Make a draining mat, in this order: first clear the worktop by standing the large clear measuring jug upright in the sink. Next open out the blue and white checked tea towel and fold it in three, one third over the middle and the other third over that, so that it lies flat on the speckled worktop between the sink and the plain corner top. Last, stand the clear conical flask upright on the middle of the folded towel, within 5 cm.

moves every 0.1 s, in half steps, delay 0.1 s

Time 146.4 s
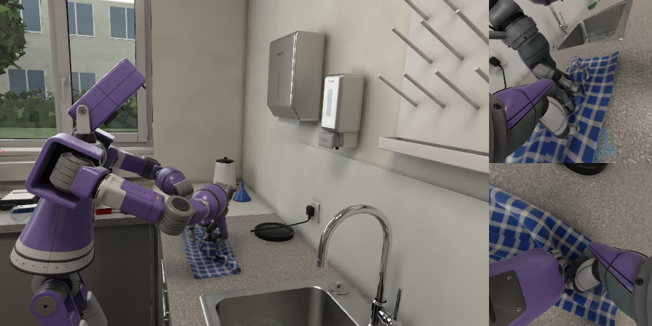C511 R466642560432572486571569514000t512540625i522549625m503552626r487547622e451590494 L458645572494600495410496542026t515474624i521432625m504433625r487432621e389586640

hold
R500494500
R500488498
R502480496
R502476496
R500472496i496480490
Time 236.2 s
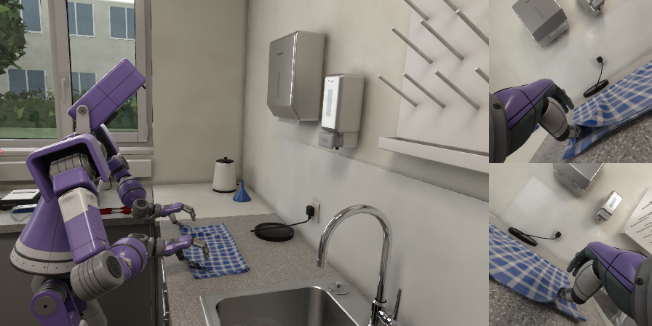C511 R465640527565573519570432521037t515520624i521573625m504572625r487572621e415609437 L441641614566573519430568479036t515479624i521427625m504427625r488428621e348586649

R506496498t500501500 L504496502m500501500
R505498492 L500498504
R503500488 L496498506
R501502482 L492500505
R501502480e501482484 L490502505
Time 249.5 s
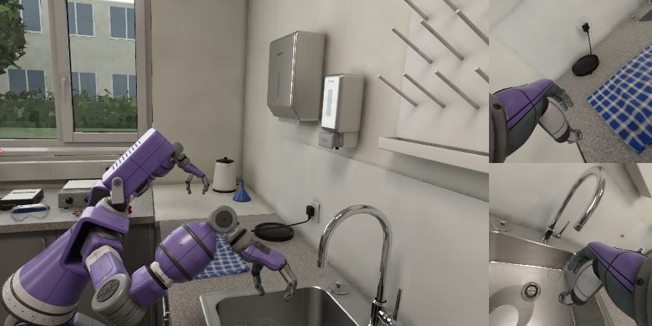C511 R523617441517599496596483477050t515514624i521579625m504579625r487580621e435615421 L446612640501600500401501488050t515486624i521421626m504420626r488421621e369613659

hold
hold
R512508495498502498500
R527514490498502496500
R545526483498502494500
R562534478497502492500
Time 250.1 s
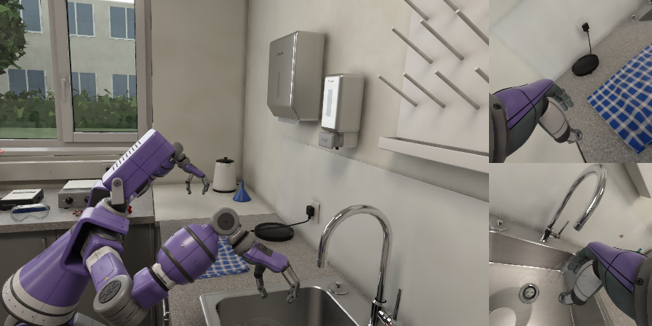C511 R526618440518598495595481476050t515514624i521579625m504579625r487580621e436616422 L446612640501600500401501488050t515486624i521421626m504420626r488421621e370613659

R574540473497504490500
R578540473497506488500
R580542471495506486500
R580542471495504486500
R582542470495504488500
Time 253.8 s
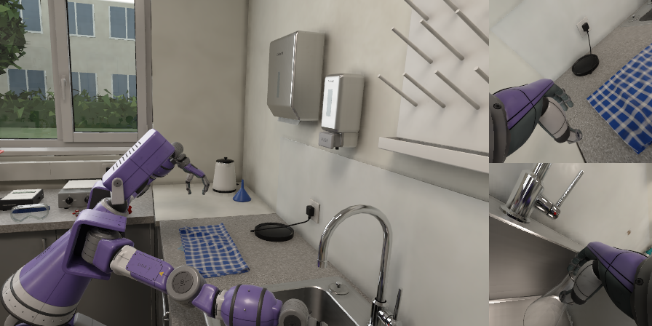C511 R579662423541590485585456470042t515518625i521574625m504575625r487575622e467626457 L446612640501600500401501488050t515486624i521421626m504420626r488421621e370613659

Rt500504500i500495500m500495500r500495500
Rt500504500i500495500m500495500r500495500
Rt500500499i500495500m500500499r500495500
Ri500495500m500501499r500495500
Ri500495500r500495500
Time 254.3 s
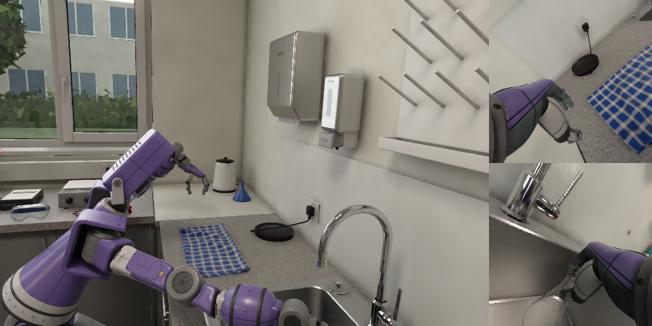C511 R579662423541590485585456470035t515520624i521567625m504572625r488567622e467626457 L446612640501600500401501488050t515486624i521421626m504420626r488421621e370613659

Rt500506500i500499500m500498500r500497500
Rt501511499i500498499m500496500
Rt500510499
Rt500509498i500496498m500497499
Rt500510498i499495498m500496499
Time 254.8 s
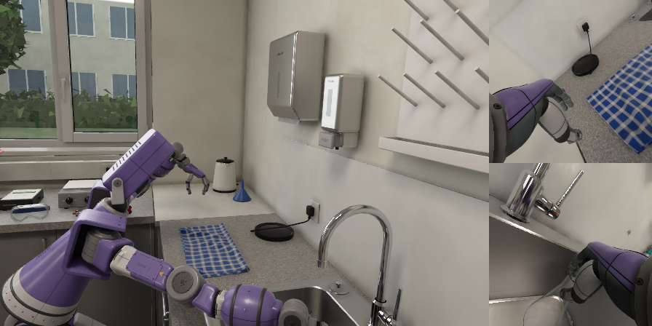C511 R579662423541590485585456470031t516522624i521566625m504571626r487564622e467626457 L446612640501600500401501488050t515486624i521421626m504420626r488421621e370613659

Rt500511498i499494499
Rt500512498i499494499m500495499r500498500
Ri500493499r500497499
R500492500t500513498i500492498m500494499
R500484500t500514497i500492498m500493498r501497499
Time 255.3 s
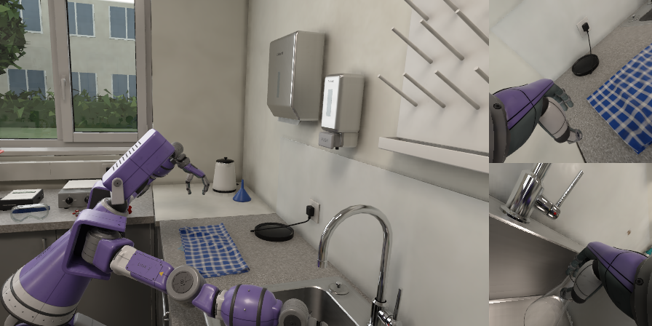C511 R579662423541590485585456470030t515523624i521565625m504570625r487563622e467626457 L446612640501600500401501488050t515486624i521421626m504420626r488421621e370613659

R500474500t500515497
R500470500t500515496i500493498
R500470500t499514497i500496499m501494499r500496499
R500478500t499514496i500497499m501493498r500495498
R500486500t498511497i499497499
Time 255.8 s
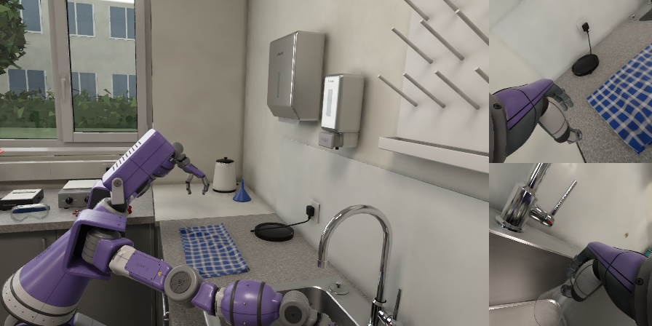C511 R578656423541590485585456470018t517529623i521557623m504567625r487564622e466625455 L446612640501600500401501488050t515486624i521421626m504420626r488421621e370613659

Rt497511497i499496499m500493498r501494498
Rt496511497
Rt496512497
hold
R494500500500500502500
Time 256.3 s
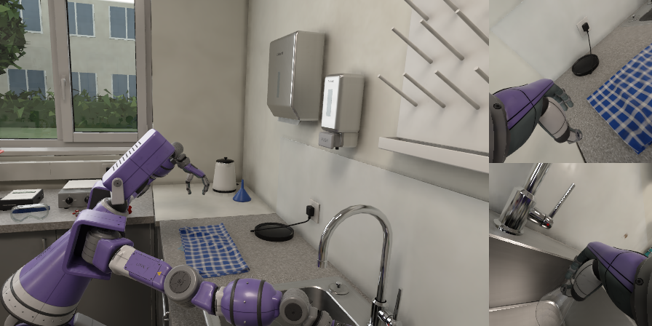C511 R579655423541590485585456470016t517529624i520555623m504566625r487563621e466625455 L446612640501600500401501488050t515486624i521421626m504420626r488421621e370613659

R486498501502500504500t496513496
R476496500506500506500t495513496
R468496500507500511500
R462496499509500513500e473504460
R460496499509500513500
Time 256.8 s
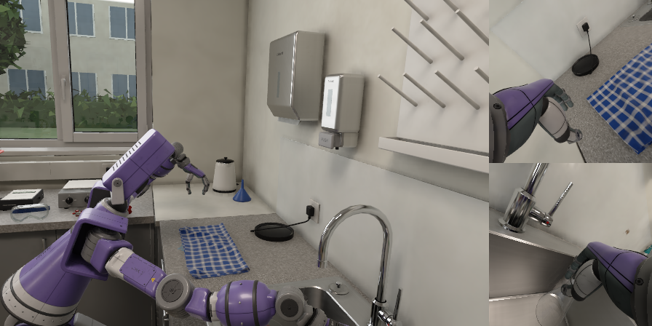C511 R573654423536593489587463468016t517529624i520555623m504566625r487563621e462628449 L446612640501600500401501488050t515486624i521421626m504420626r488421621e370613659

R458496497509500513500t495512496
R458496497507500513500
R460494497507500513500
R464494498507500511500
R472496496505500508500t495513496
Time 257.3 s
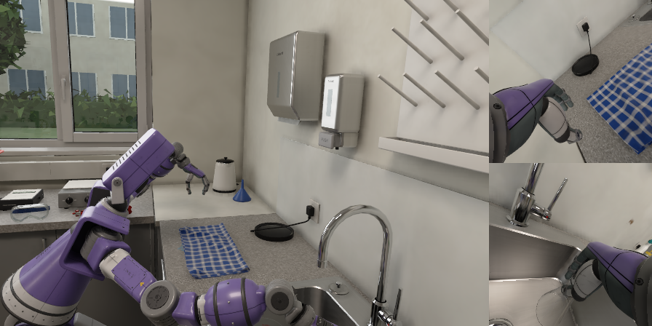C511 R562654423525597495591475466016t516528624i520554623m504566625r487563621e455628440 L446612640501600500401501488050t515486624i521421626m504420626r488421621e369613659

R482498497504500506500
R492500499
Rr502494498
hold
hold
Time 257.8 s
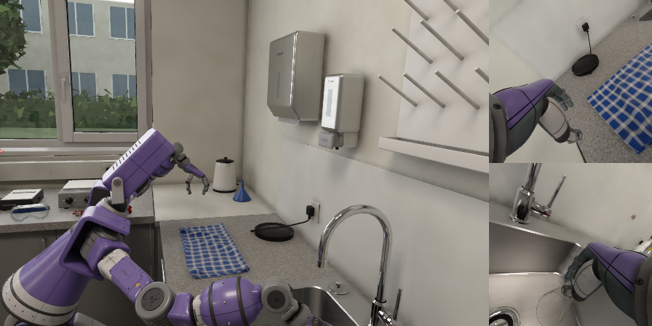C511 R559653422522598498591479465016t516528624i520554623m504566625r487563622e453628437 L446612640501600500401501488050t515486624i521421626m504420626r488421621e369613659

R494492502t495513496i501499500
R488484503
R478472502
R470460506i500498499r501494498
R462448505t495512497
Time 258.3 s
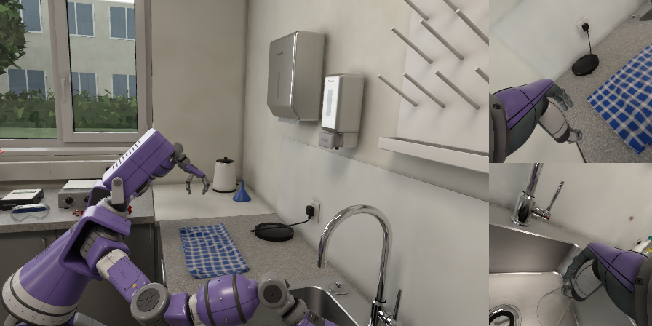C511 R555649423522598497591479465016t516528624i521554623m504566625r487564622e451628435 L446612640501600500401501488050t515486624i521421626m504420626r488421621e369613659

R457444507
R453438511t495513496
R455436513i499500500
R457434517
R458430521
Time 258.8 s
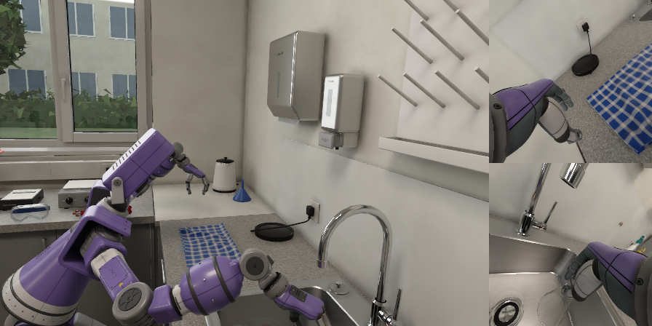C511 R544634425522597497591478465016t515528624i521553622m504566625r487564622e443623427 L446612640501600500401501488050t515486624i521421626m504420626r488421621e369613659

R458426525
R460426529e498476496
R461432535502498500500
R461440541500496500500
R460450553500492502500
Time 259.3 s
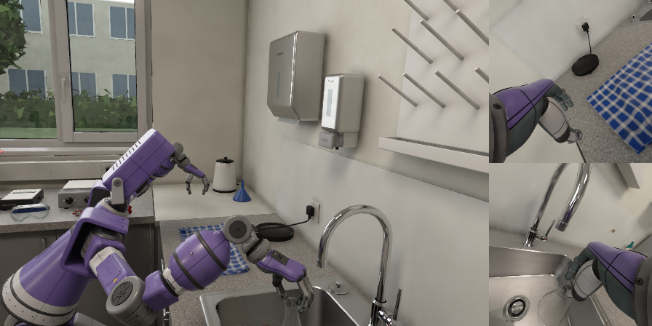C511 R534616433522597498591478466016t514528624i520553623m504566625r487564622e441618425 L446612640501600500401501488050t515486624i521421626m504420626r488421621e370613659

R457462565500490502500t497513496
R459476575500488500500
R456486583500486500500
R458492587502482502500
R458494591502480502500
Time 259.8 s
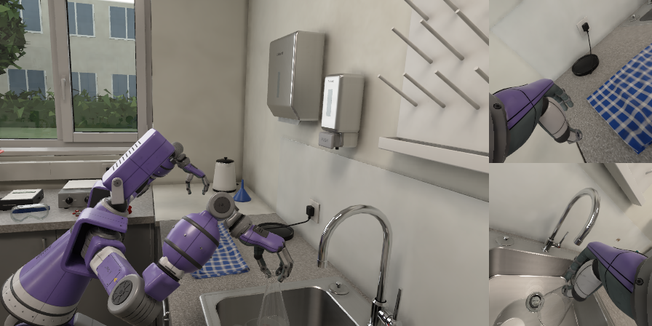C511 R523609452523597500594478476016t515528624i520553623m504566625r487564622e442617426 L446612640501600500401501488050t515486624i521421626m504420626r488421621e370613659

R460496591500478500500e511498509
R461498594500476500500
R463498596502472502500
R463498598502470502500
R463498596500472500500
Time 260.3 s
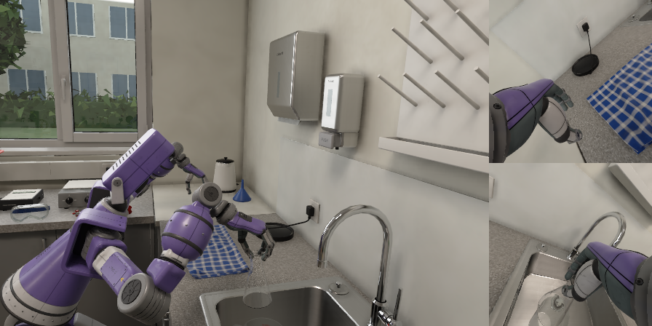C511 R513608476521598505598479496016t515528624i520553623m504566625r487564622e446618429 L446612640501600500401501488050t515486624i521421626m504420626r488421621e369613659

R463498598500470500500
R465500596500470500500
R465500598500470500500e532490534
R463500598500472502500e530484532
R463498596502472502500e533488540
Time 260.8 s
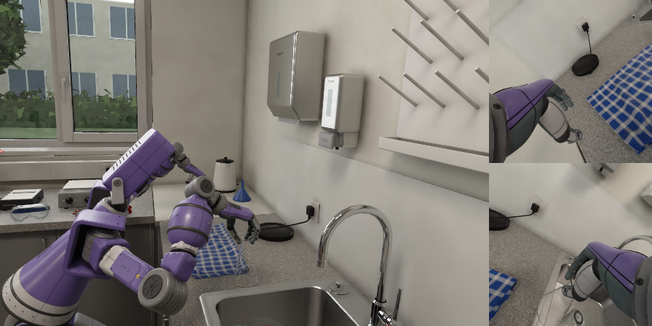C511 R503608502520598510595478522016t515528624i520553623m504566625r487564622e455618438 L446612640501600500401501488050t515486624i521421626m504420626r488421621e369613659

R463500596502470500500e537498551
R463500598502470500500e536496555
R463500596500470500500e536498559
R463498596500472500500e536498563
R463500594500472500500
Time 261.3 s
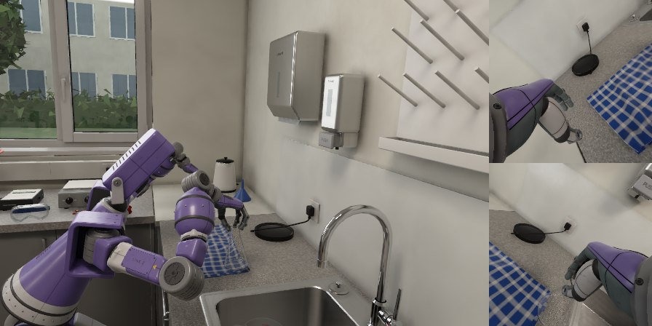C511 R493608527516598515586479546016t515528624i520553623m504566625r487564622e464616450 L446612640501600500401501488050t515486624i521421626m504420626r488421621e369613659

R464502592500472500500
R460502585500474500500
R460504579502478500500
R459506573502480500500
R459508567500480500500i501500500
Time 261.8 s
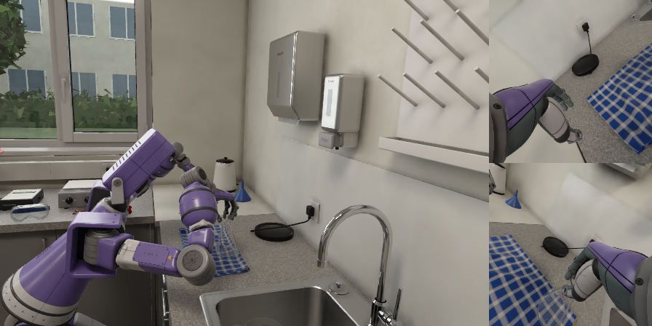C511 R483609549512598518574479563016t515528624i520553623m504566625r487564622e471616467 L446612640501600500401501488050t515486624i521421626m504420626r488421621e370613659

R457508567500480500500
R457508565502482500500
R457508565502482500500t498513497i500499500
R457508567500480500500
R464506560500482500500
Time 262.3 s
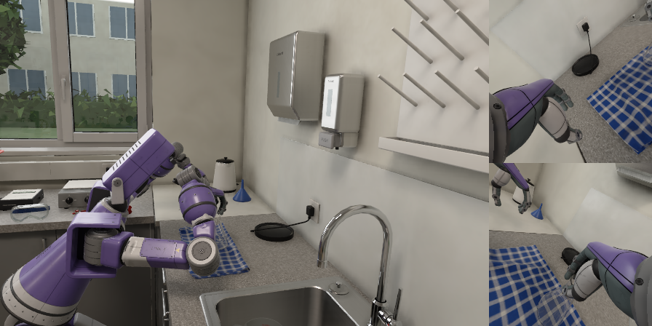C511 R472611567509598520562479575016t515528624i521553623m504566625r487564622e474616482 L446612640501600500401501488050t515486624i521421626m504420626r488421621e370613659

R468506550500486500500
R478504535500490500500
R486504523500494500500
R493502512
hold
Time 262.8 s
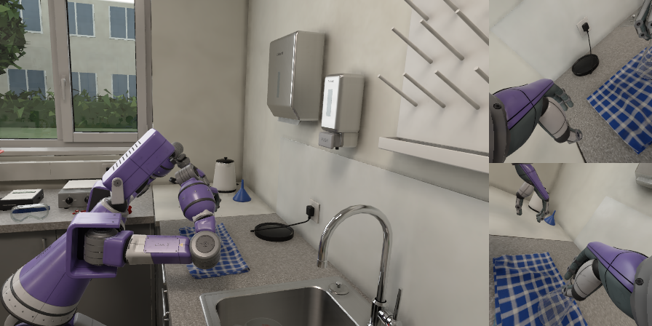C511 R466613577507598520554479581016t515528624i521553623m504566625r487564622e474616492 L446612640501600500401501488050t515486624i521421626m504420626r488421621e370613659

hold
hold
R500504500498500502500
R500508502496500506500
R500514502493500508500
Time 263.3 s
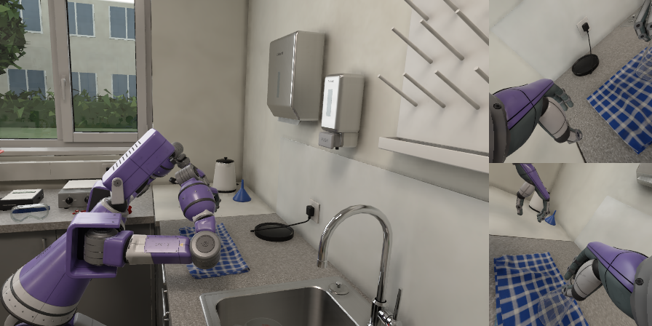C511 R466613577507598520555479581016t515528624i521553623m504566625r487564622e474616492 L446612640501600500401501488050t515486624i521421626m504420626r488421621e369613659

R500516502493500510500
R500518502
R500514500498500502500
R500512500498500500500
R500508500
